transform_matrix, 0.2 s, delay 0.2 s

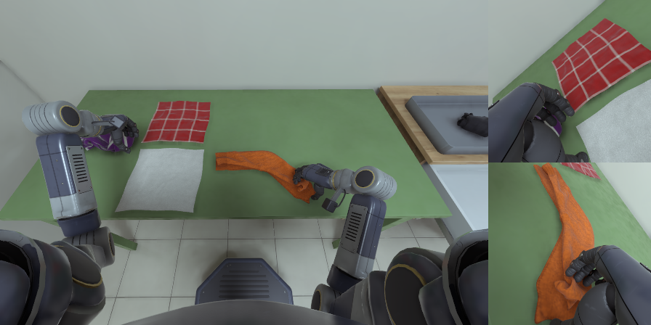R 391 -210 822, 3 2 -100, 79 62 4, 61, tips 15 9 124, 21 84 125, 4 84 125, -12 85 122, -27 87 109. L 508 374 932, 0 0 -100, -100 0 0, 52, tips 15 -14 124, 21 -80 125, 4 -80 125, -13 -81 122, -27 -83 109. Base. Head 0 56. Camera 104 1 1411, 56 0 -83, 0 -100 0
right matrix: -0.617 0.787 0.026 0.391 0.787 0.616 0.024 -0.210 0.003 0.036 -0.999 0.822; gripper: 0.061; thumb: 0.015 0.009 0.124; index: 0.021 0.084 0.125; middle: 0.004 0.084 0.125; ring: -0.012 0.085 0.122; little: -0.027 0.087 0.109
left matrix: -0.003 -1.000 -0.004 0.508 -1.000 0.003 -0.004 0.374 0.004 0.004 -1.000 0.932; gripper: 0.052; thumb: 0.015 -0.014 0.124; index: 0.021 -0.080 0.125; middle: 0.004 -0.080 0.125; ring: -0.013 -0.081 0.122; little: -0.027 -0.083 0.109
base: 0.000 0.000 0.000
head: -0.001 0.978

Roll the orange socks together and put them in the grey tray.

right matrix: -0.616 0.787 0.028 0.391 0.788 0.616 0.023 -0.210 0.001 0.036 -0.999 0.815; middle: 0.004 0.085 0.125
left thumb: 0.015 -0.013 0.124; index: 0.021 -0.081 0.124; middle: 0.004 -0.081 0.125; ring: -0.013 -0.081 0.121
